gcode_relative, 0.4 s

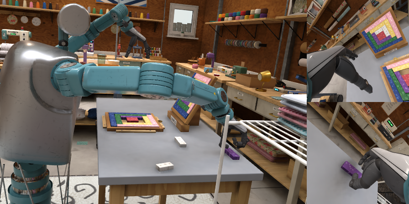R 653 -458 24, 0 0 -100, 96 -29 0, 20, tips 16 22 106, 17 71 107, 6 43 74. L 510 114 312, 0 0 -100, -100 0 0, 96, tips 15 12 123, 21 -106 124, 4 -106 125. Base. Camera -106 -1160 411, 48 85 -23, 87 -48 8

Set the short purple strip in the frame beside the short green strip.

T1 G91 G1 X0.0 Y0.4 Z-16.3 A0.2 B-0.2 C0.0 S20.1
